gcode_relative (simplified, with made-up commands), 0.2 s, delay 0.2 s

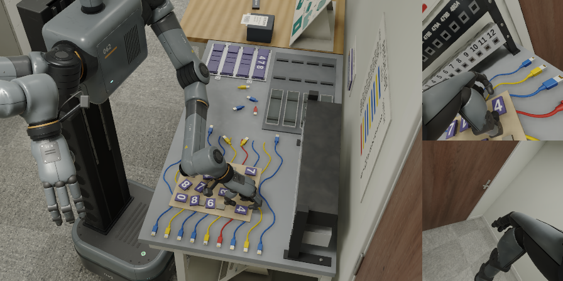R 359 -519 482, 0 0 -100, 71 -71 0, 96, tips 17 -13 122, 29 106 123, 6 107 125, -18 107 121. L 573 -91 32, 0 0 -100, -93 -37 0, 23, tips 17 -19 108, 26 -73 109, 6 -44 75, -13 -40 67. Base. Camera 902 -933 1296, -31 61 -73, 89 45 -1

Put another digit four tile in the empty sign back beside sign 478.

T2 G91 G1 X-0.6 Y-0.5 Z-7.6 A-0.1 B-0.2 C0.0 S22.5
